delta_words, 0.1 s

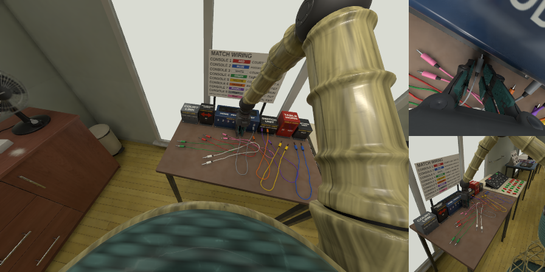R 238 671 642, 0 100 -1, 100 0 0, 22. Base. Camera 697, 0 74 67, 100 0 0

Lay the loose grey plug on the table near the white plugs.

R down 8 tipaway 0 close 1 B500500500
